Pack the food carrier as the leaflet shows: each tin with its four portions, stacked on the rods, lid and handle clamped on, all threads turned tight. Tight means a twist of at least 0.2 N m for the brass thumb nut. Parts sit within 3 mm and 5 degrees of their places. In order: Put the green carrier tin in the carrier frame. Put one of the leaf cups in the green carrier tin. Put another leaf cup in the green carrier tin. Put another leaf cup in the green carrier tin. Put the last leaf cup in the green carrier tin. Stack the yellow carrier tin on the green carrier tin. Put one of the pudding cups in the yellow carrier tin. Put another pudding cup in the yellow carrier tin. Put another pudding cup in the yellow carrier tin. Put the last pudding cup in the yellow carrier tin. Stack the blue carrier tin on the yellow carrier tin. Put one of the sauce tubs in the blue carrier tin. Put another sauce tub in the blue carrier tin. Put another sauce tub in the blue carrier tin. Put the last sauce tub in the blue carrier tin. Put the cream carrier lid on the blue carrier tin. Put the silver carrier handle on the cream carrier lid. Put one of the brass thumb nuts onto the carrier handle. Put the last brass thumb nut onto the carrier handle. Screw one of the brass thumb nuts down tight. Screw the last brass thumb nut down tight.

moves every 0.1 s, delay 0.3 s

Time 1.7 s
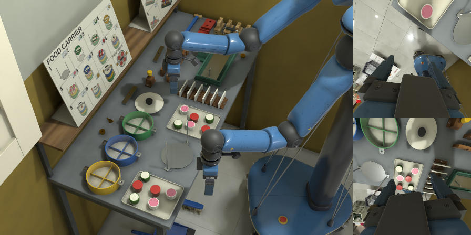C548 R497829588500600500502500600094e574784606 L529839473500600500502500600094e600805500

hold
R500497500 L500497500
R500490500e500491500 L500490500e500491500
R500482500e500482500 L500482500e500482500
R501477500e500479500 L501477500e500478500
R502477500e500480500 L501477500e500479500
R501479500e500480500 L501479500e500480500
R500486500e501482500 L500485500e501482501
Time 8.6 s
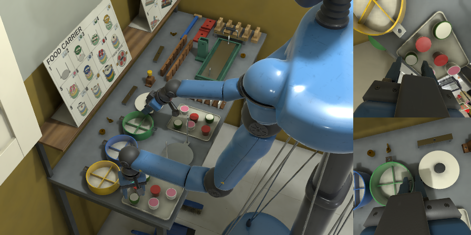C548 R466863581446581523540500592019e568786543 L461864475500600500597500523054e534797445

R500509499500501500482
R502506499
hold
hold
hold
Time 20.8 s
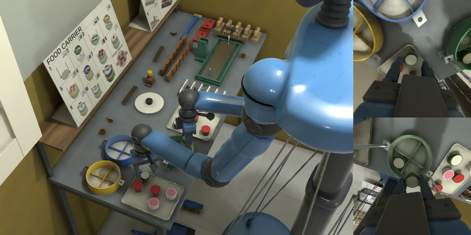C548 R511853532500600500481500598038e590797528 L470864500500600500595500531054e533796453

R501519500 L499500500499508500500
R500526500 L499502500500508500500
R500526500 L500509499500505500500
R500523499 L500514499
R500517499 L500513500
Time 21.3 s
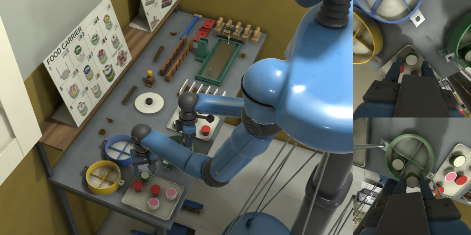C548 R511858532500600500481500598038e591797528 L469864500500600500597500523054e533795453

R500510500500500501508 L500510500500500500482
R500505500 L501505500
hold
hold
hold
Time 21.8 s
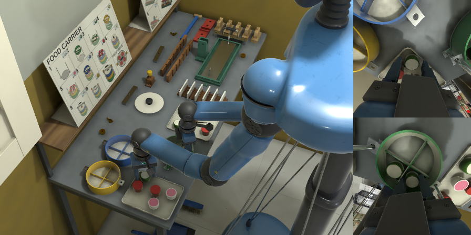C548 R511869532500600500481500598038e590797528 L469870500500600500598500519054e532795454

hold
R500499500
R500494500 L500495500
R501487500 L500490500
R501476500 L501482500500500500497
R500465500 L501477500
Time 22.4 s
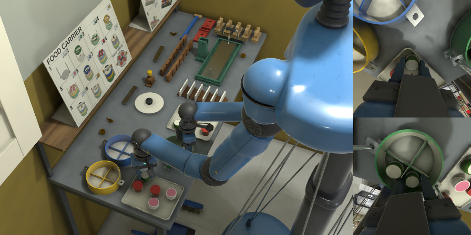C548 R511869532500600500481500598046e590797528 L469871500500600500598500519037e532795454

R499459500 L502480502500499500500
R497460501500500499509 L502486505500497500500
R489470505500503499500 L503489507500491500496
R479483508500506500500 L504491510500485500509
R467493512500508500500 L506492515500480500500
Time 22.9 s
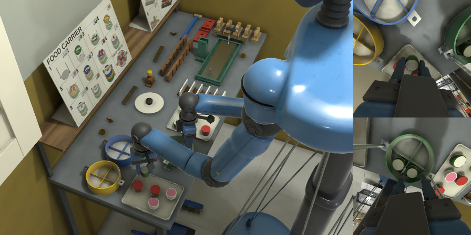C548 R511854532499600500481500598046e591797528 L470862501500600500598500520037e533796453

R459498517500510500500 L508491520500475500490
R462503523500512500500 L510491522500472500509
R472508528500514500500 L511491522500471500500
R491515534500514500500 L511490523500471500500
R510520538500513501500 L512490523501471500500
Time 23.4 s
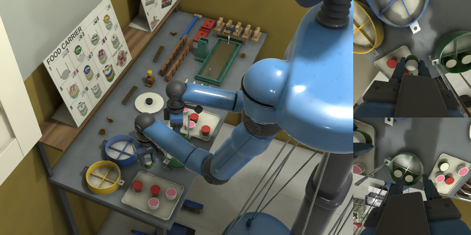C548 R497845537500600500493500600055e576792530 L473856508499600500587501550037e533795455

R521523539500513501500 L513490522501471500500
R524523538500512501500 L513491521500471500500
R522520534501510500500 L516495518500470499500
R518518528501509500500 L518498514500471499500
R511515517500506500500 L520500509500473500500
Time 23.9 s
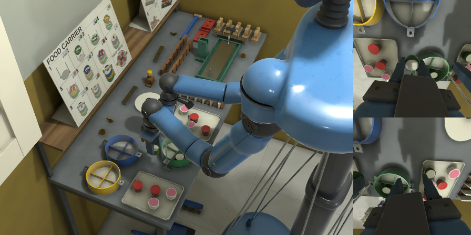C548 R494855556500600499519501598055e571789537 L479851520499600500547501588037e533793461

R505511507 L521502506500475500500
R501505502 L517503504501480500500
R501501500501500500500 L511503502501486500500
R500499500 L507505501500492500500
L504506501
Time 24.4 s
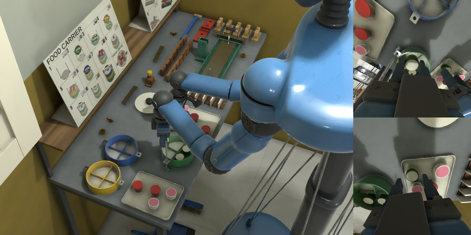C548 R502864569500600499532501595055e575790541 L489850528500600499495501600037e536793463

hold
hold
L500500500
hold
L500500500
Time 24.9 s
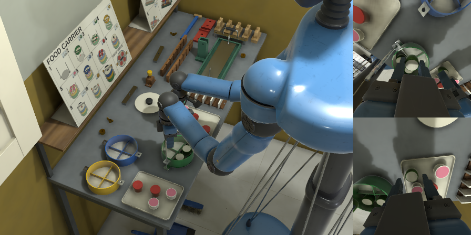C548 R502864569500600500532500595055e575790541 L492853529500600499481501598037e537794463

R500503500 L499503499
R500506500 L499509499
R499507500 L500519500
R499507500 L500526500
R500506499 L500525500
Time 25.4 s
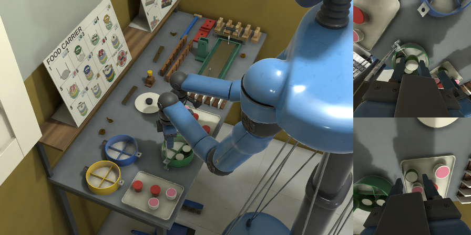C548 R502864569500600500532500595055e575790541 L492853529500600500481500598037e537794463

R500507499 L500522500
R500507500 L500516500
R500506500500501500481 L500510500500500500510
R500503500 L500505499500500500508
hold
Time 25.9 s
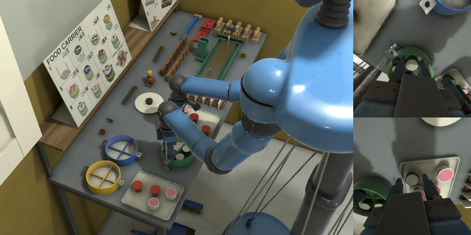C548 R501869569500600500532500595055e574790542 L492866528500600499481501598037e536793464

hold
hold
hold
L501499500
R500495500 L500494500
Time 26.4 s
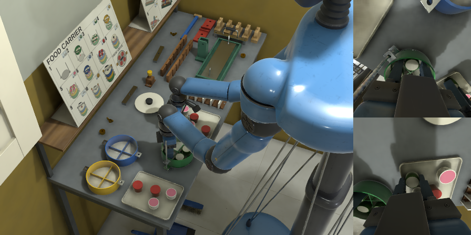C548 R501871569500600500533500594039e573789542 L492869528500600499481501598045e536793464

R500488500 L500487500
R501480499 L500475500
R501475497 L499466500500500500473
R500479495500502500500 L493467498500501501500
R499485494500505500500 L484474495500503502500
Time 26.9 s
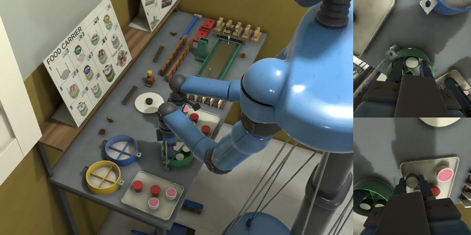C548 R501867569500600500533500594037e574790542 L492865528500600499481501598045e537793464

R497488490500512500500 L471482491499507503500
R496488484500519500500 L459489485499509505500
R495486478500525500500 L455498477499510506500
R495484473499529500500 L456505471500511507500
R496485470499531500500 L457507469500511507500
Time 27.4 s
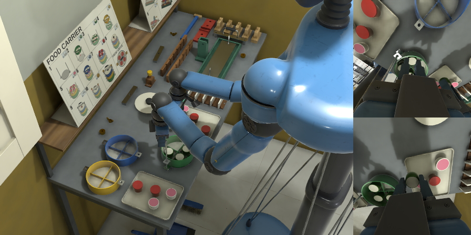C548 R501857565499600500546500589037e576791540 L482850525496600499489500599018e535793463

R497488469500532500500 L458508468500511507500
R499494469500531500500 L457508469500511507500
R502500471500528500500 L457508470501511507500
R502503477500523500500 L457508471501511506500
R501503484499517500500 L457508470501511506500
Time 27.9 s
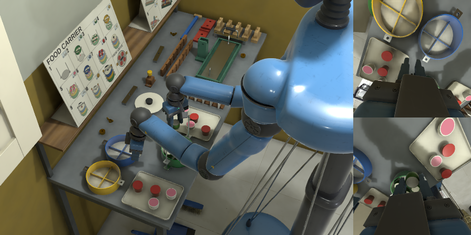C548 R499850549499600501587500550037e577792534 L458853509484599501510500600018e530793458

R501505491499509500500 L457508470502511507500
R501507495500503500500 L458507471502510507500
L463506474502509506500
L470505479502508505500
L481507487501505503500
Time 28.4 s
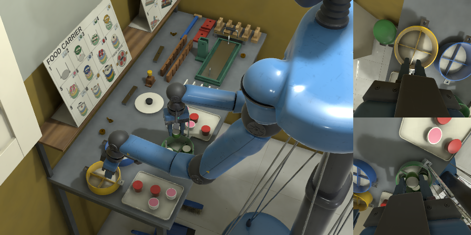C548 R500852540500600500598500520037e579793531 L436858493475596508529500596018e522792453

L491508494500502502500
L498505498
hold
hold
hold
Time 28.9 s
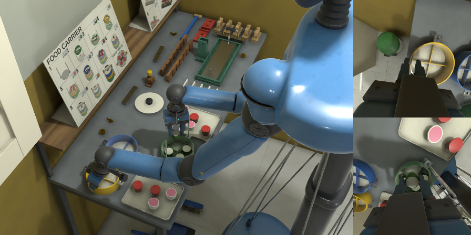C548 R500853539500600501598500519037e579793531 L422862483469594513540500592018e514789450

R500504500 L500503500
R500510500 L500506500
R500519500 L500508500
R500526500 L500510499
R500526500 L500511499501500500500
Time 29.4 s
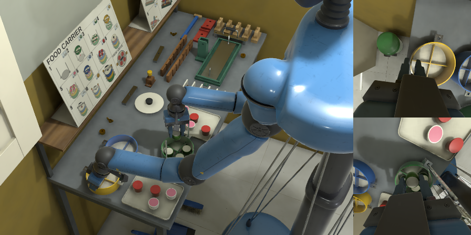C548 R500854539500600501598500519037e579793531 L422863483469594513540501592018e514789450

R500522499 L500511499
R500517499 L500509500
R500511500500500500508 L500506500500500500482
L500503500
hold
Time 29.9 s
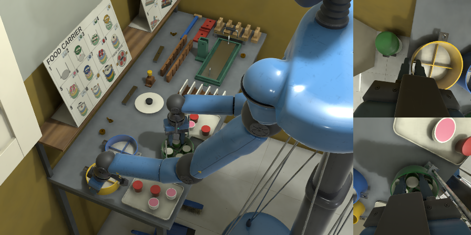C548 R500867539500600501598500519037e578793531 L422869483469594514540500592018e512788451

R501500500
hold
hold
R500499500 L501498500
R500495500 L501494500
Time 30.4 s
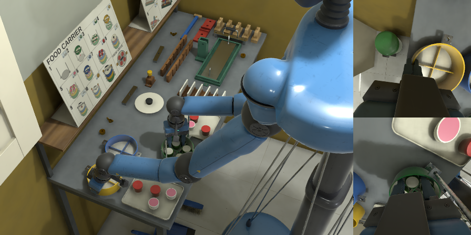C548 R500869539500600501598500519045e577792531 L422870483469594514540500592006e511787451

R500488500 L500487500
R501478500 L500475500
R500469501500500500509 L501466500
R499467507 L503468502
R497471515 L503474505500501500500
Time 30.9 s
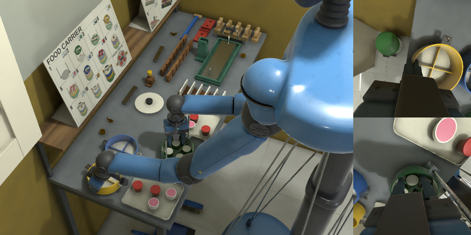C548 R500866539500600501598500519045e578793531 L422866483469594514540500592006e513788451

R493481529 L506482509500506500500
R490490540 L509488515500512500500
R494497546 L516490524501518500500
R500502548 L522488532501523499500
R510508546 L528487538501528499500
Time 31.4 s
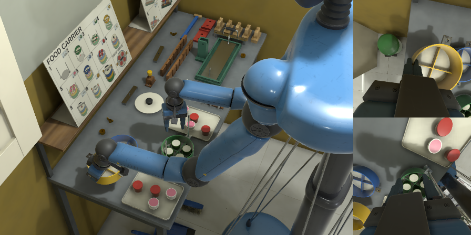C548 R497851549500600500598500519054e577792533 L424852486469594515546501589006e517790450

R518513543 L531485541501530500500
R522516541 L532485542501531500500
R522517539 L532485543501531499500
R519516534 L531485543500531499500
R515514527 L531486542500531499500
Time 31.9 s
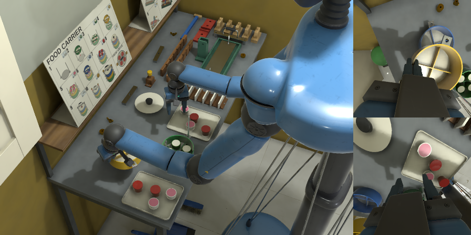C548 R501855575500600500598500519054e574789543 L438846506481594529583500556006e521791453

R510512517 L531486541501531499500
R505509508 L531485540501531499500
R502504502 L531485539500531499500
L531486537500530499500
R500500499 L528487531500527499500
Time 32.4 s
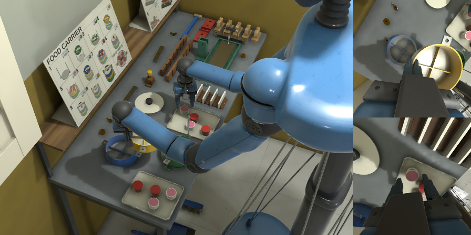C548 R509864589500600500598500519054e576789549 L455838529501594534600499498006e520789461

L524490522500522499500
L519493512500515499500
L517495504500510499500
L522496496500505499500
L528497490
